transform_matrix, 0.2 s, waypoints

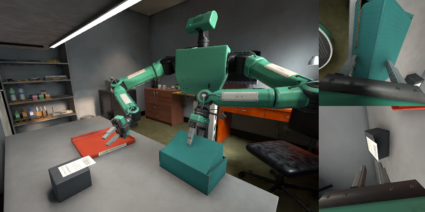R 691 -254 128, 94 0 -33, -33 5 -94, 30. L 498 90 114, 37 -10 -92, 89 -24 39, 77. Base. Camera 1099 256 429, -84 -48 -23, -49 87 -2
right matrix: -0.020 -0.332 0.943 0.691 -0.999 0.051 -0.003 -0.254 -0.048 -0.942 -0.333 0.128; gripper: 0.030
left matrix: 0.266 0.889 0.372 0.498 0.964 -0.245 -0.103 0.090 -0.001 0.387 -0.922 0.114; gripper: 0.077
base: 0.000 0.000 0.000

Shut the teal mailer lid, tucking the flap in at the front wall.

right matrix: -0.003 -0.348 0.938 0.713 -1.000 0.002 -0.002 -0.267 -0.001 -0.938 -0.348 0.125
left matrix: 0.265 0.924 0.275 0.493 0.964 -0.253 -0.079 0.091 -0.004 0.286 -0.958 0.107; gripper: 0.076
